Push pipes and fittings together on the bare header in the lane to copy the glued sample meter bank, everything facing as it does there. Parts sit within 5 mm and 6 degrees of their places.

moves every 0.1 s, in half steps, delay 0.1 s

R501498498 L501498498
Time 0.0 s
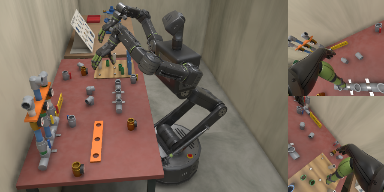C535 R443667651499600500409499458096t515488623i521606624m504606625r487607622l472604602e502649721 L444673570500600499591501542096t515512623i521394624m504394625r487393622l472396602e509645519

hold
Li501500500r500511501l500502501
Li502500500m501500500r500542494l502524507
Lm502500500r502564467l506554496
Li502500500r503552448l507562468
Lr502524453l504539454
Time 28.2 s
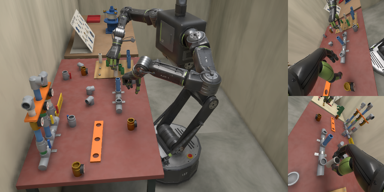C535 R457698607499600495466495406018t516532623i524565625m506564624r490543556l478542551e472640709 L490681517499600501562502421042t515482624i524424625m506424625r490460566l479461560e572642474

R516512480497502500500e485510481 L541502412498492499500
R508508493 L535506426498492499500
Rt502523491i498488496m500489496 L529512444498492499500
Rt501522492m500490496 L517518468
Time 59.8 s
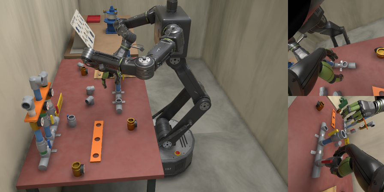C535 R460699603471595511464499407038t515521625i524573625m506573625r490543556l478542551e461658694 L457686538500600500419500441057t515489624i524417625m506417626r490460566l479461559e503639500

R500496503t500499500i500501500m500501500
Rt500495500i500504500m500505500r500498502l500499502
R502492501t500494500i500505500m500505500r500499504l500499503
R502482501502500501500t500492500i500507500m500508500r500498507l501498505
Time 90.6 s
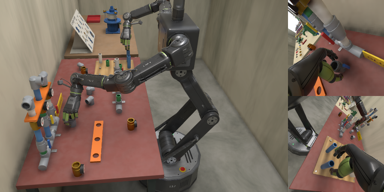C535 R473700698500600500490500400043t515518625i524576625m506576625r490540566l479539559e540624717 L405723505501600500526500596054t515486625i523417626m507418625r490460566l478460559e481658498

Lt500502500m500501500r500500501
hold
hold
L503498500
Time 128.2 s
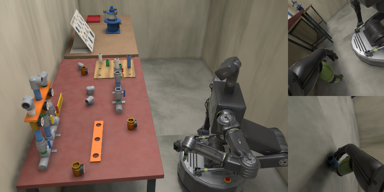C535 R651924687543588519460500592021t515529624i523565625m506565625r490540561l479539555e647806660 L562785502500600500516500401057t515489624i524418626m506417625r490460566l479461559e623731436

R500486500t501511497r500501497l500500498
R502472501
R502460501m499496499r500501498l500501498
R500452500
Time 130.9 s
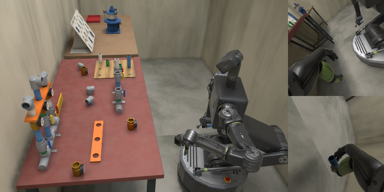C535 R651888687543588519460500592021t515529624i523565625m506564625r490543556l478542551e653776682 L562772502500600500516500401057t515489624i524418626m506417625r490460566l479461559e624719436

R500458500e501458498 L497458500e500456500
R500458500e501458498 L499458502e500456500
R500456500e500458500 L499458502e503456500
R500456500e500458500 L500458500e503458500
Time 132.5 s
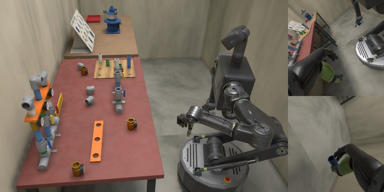C535 R651851687543588519460500592021t514529624i524565626m506564625r490543556l478542551e653739683 L562735502500600500516500401057t515489624i524418626m506417625r490460566l479461559e624682436

R500458500e500460500 L497460500e500460500
R500458500e498460499 L497458500e500460500
R500456500e500458500 L500456500e503456500
R498458499t502511497e501460498 L500460500e503456500
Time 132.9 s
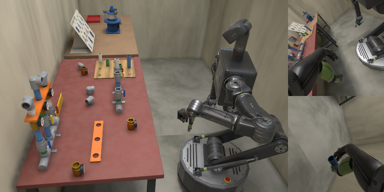C535 R651842687543588519460500592021t514529624i524565626m506564625r490543556l478542551e653730683 L562726502500600500516500401057t515489624i524418626m506417625r490460566l479461559e623673436

R499458502e500458500 L499458502e502458501
R500460500e498460499 L497458500e500458500
R500458500e500460500 L497458500e500458500
R498458499e500460500 L499458502e502460501
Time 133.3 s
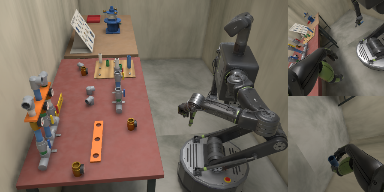C535 R651833687543588519460500592020t515529624i524565626m506564625r490543556l478542551e653721682 L562717502500600500516500401057t515489624i524418626m506417625r490460566l479461559e624664436

R499456502e500458500 L499458502e503460500
R499458502e501458498 L498458499e502458501
R499458502e500458500 L498458499e500456500
R500456500e500458500 L499458502e500458500
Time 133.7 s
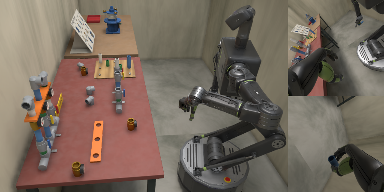C535 R651824687543588519460500592020t515529624i524565626m506564625r490543556l478542551e653712682 L562708502500600500516500401057t515489624i524418626m506417625r490460566l479461559e624655436

R500456500e500458500 L499458502e500458500
R500458500e500458500 L497456500e500458500
R498458499e500460500 L497458500e500458500
R497458500e500460500 L499458502e500458500
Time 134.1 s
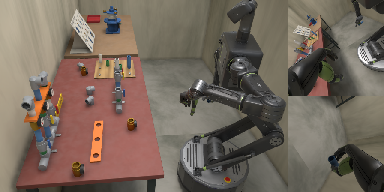C535 R651814687543588519460500592020t515529624i524565626m506564625r490543556l478542551e653702682 L562698502500600500516500401057t515489624i524418626m506417625r490460566l479461559e624646436

R499458502e500460500 L499460502e500460500
R500462500e500462497 L497462500e500460500
R500468500e498466493 L497468500e500458500
R500474500e498472493 L498474499e500462500
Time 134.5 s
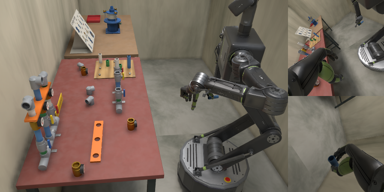C535 R651806687543588519460500592020t515529624i524565626m506564625r490543556l478542551e653694682 L562690502500600500516500401057t515489624i524418626m506417625r490460566l479461559e624637436

R499480502e500480497 L500480500e500476500
R497486500e500488500 L499486502e500488500
hold
hold
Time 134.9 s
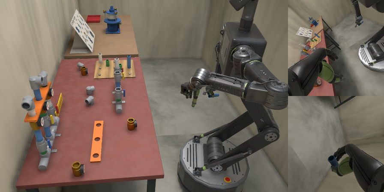C535 R651802687543588519460500592020t515529624i524565626m506564625r490543556l478542551e652689681 L562686502500600500516500401057t515489624i524418626m506417625r490460566l479461559e624631436

hold
R500494500t503510497i498493498 L498494499
R500482500e500484500 L498482499e500484500
R500468500e498470499 L497470500e500470500
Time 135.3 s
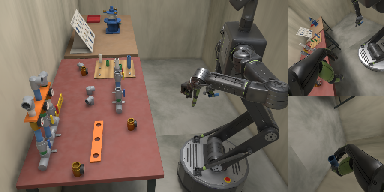C535 R651801687543588519460500592021t516529624i524565626m506564624r490543556l478542551e653689682 L562685502500600500516500401057t515489624i524418626m506417625r490460566l479461559e624631436

R499466502e500466497 L497466500e500464500
R497476500e500476497 L499476502e500474500
hold
hold
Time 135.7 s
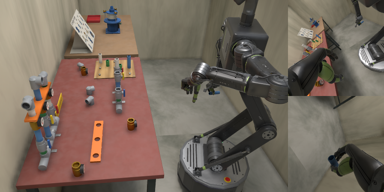C535 R651795687543588519460500592021t516529624i523565626m506563624r490543556l478542551e652683681 L562679502500600500516500401057t515489624i524418626m506417625r490460566l479461559e624624436

Rt500511498m500497500
R500496500
hold
R496498499500502497500 L497498500
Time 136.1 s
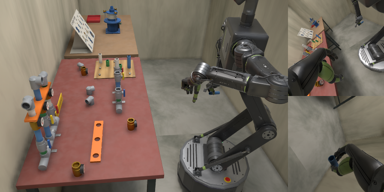C535 R651795687543588519460500592021t515529624i523565626m506564625r490543556l478542551e652682681 L562679502500600500516500401057t515489624i524418626m506417625r490460566l479461559e624624436

R481496498495502496500
R461494492489502494500
R437488484481502492500
R417484470472502491500
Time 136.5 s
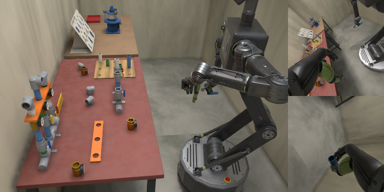C535 R646794685546588513462506592021t515529624i523565626m506564625r490543556l478542551e651682682 L562679502500600500516500401057t515489624i524418626m506417625r490460566l479461559e624624436

R407478463469500491500
R406476455465498493500
R410472450465496496500
R411470445466494499500
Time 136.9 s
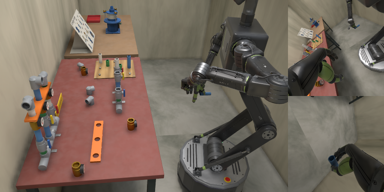C535 R626790676551586492462530588021t515529624i523565626m506564625r490543556l478542551e644678686 L562679502500600500516500401057t515489624i524418626m506417625r490460566l479461559e624624436

R416466442467492500500e464488510
R419464442468490503500
R422460441468490503500
R424458441468488503500
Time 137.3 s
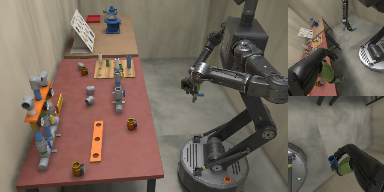C535 R608783662552582475457550575021t515529624i523565626m506564625r490543556l478542551e637676688 L562679502500600500516500401057t515489624i524418626m506417625r490460566l479461559e624624436

R426454439468488505500
R430452437469488507500
R430450437470486509500
R432448437471484511500
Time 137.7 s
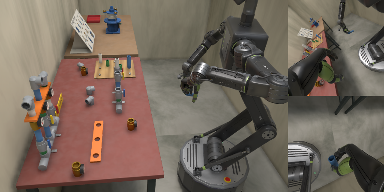C535 R592773648552576461449564557021t515529624i523565626m506564625r490543556l478542551e631675689 L562679502500600500516500401057t515489624i524418626m506417625r490460566l479461559e624624436

R435444437471484511500
R438442436471484511500
R440440438473484512500
R442436437473484512500
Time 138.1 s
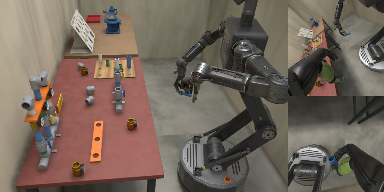C535 R578760633551571452437569536021t515529624i523565626m506564625r490543556l478542551e626675688 L562679502500600500516500401057t515489624i524418626m506417625r490460566l479461559e624624436

R444432439475484513500e468496495
R447432438473484515500
R451430439473482515500
R454426439475482516500
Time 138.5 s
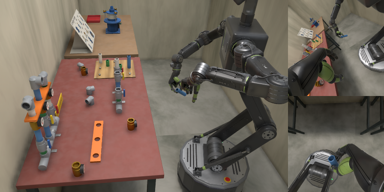C535 R566746619551566445427567513021t515529624i523565626m506564625r490543556l478542551e619675686 L562679502500600500516500401057t515489624i524418626m506417625r490460566l479461559e624624436

R457424438476482517500
R458424440476480517500
R461422439476480517500
R466420440476482517500
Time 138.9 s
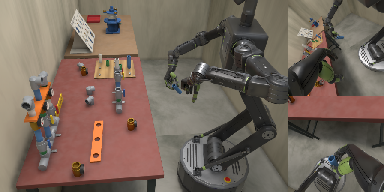C535 R556730605552562441419558490021t515529624i523565626m506564625r490543556l478542551e612675683 L562679502500600500516500401057t515489624i524418626m506417625r490460566l479461559e624624436

R468416440476482517500
R474416439478480518500
R477414439478480518500
R478414440478480518500
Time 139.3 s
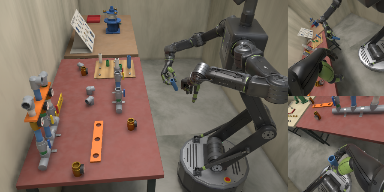C535 R549712591552559439415543469021t515529624i523565626m506564625r490543556l478542551e604676678 L562679502500600500516500401057t515489624i524418626m506417625r490460566l479461559e624624436

R483412441480480520500
R488412440480480520500t501510497m500496498e457492471
R491412440480480520500
R496412441481480518500
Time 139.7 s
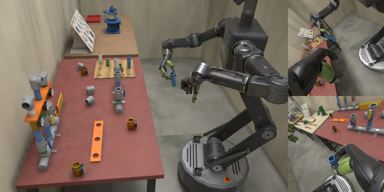C535 R545693577554557438417525451020t515529624i523565626m506564625r490543556l478542551e595675672 L562679502500600500516500401057t515489624i524418626m506417625r490460566l479461559e624624436

R500412442481480518500
R504416442481482518500
R507426449485484516500
R508440461487488513500
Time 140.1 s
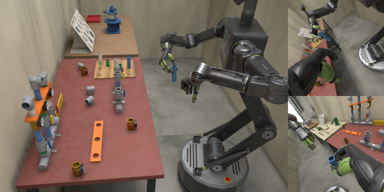C535 R545675564555556438423507437021t515529624i523565626m506563625r490543556l478542551e586674664 L562679502500600500516500401057t515489624i524418626m506417625r490460566l479461559e624624436

R507460475491492508500
R505476487496496505500
R504488495499498502500
hold
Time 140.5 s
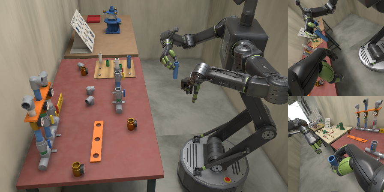C535 R546667559555557439426499433021t515529624i523565626m506563625r490543556l478542551e582672659 L562679502500600500516500401057t515489624i524418626m506417625r490460566l479461559e624624436

hold
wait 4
R505498504
hold
hold
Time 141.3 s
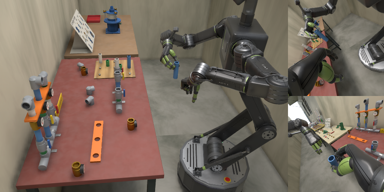C535 R546667559556556439426499432021t515529624i523565626m506563625r490543556l478542551e581672659 L562679502500600500516500401057t515489624i524418626m506417625r490460566l479461559e624624436

hold
B503500501
B509499504
B518497507
B526496510
